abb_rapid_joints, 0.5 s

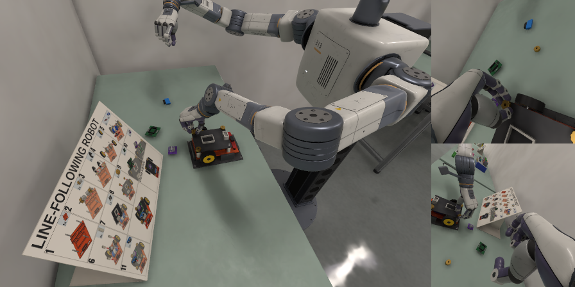R joints 64 57 -37 78 115 -82 -51, 588 -319 288, 12 32 -94, 35 87 34, 27, tips 17 18 106, 16 76 107, 6 44 74, -10 40 66, -22 39 59. L joints 93 21 -109 97 61 -45 50, 555 -42 86, 0 1 -100, -74 67 1, 10, tips 16 -33 124, 24 -57 125, 5 -59 125, -10 -42 56, -22 -41 51. Torso joints 721. Base. Camera 646 549 657, -20 -65 -73, -97 25 4
T_ROB_R: MoveAbsJ [64.5,57.5,-37.4,77.6,115.2,-81.7,-51.5], vmax, fine, tool0;
T_ROB_R: g_MoveTo 27.2;
T_ROB_R: Set_thumb [16.5,17.7,106.3];
T_ROB_R: Set_index [16.2,76.0,107.2];
T_ROB_R: Set_middle [6.2,43.7,74.2];
T_ROB_R: Set_ring [-10.0,40.4,65.8];
T_ROB_R: Set_little [-21.6,39.3,59.2];
T_ROB_L: MoveAbsJ [92.7,20.6,-108.8,97.3,61.0,-44.6,50.2], vmax, fine, tool0;
T_ROB_L: g_MoveTo 10.0;
T_ROB_L: Set_thumb [16.0,-32.9,124.1];
T_ROB_L: Set_index [23.9,-57.2,125.1];
T_ROB_L: Set_middle [5.5,-58.7,124.9];
T_ROB_L: Set_ring [-10.0,-41.9,56.3];
T_ROB_L: Set_little [-21.6,-41.4,51.2];
Set_torso [721.1];
Set_base [0.0,0.0,0.0];

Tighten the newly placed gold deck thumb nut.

T_ROB_R: MoveAbsJ [64.7,57.3,-37.4,77.3,115.2,-81.9,-51.5], vmax, fine, tool0;
T_ROB_R: Set_thumb [16.6,17.6,106.2];
T_ROB_R: Set_middle [6.3,43.7,74.3];
T_ROB_R: Set_ring [-10.1,40.3,65.4];
T_ROB_R: Set_little [-21.1,39.4,59.3];
T_ROB_L: MoveAbsJ [86.2,21.5,-99.8,84.1,101.7,-43.7,-23.7], vmax, fine, tool0;
T_ROB_L: g_MoveTo 0.0;
T_ROB_L: Set_thumb [16.0,-49.1,119.0];
T_ROB_L: Set_index [21.7,-50.0,122.7];
T_ROB_L: Set_middle [5.5,-52.6,122.2];
T_ROB_L: Set_ring [-10.0,-42.4,55.8];
T_ROB_L: Set_little [-21.0,-40.9,51.3];
Set_torso [719.9];
Set_base [0.0,0.1,0.0];
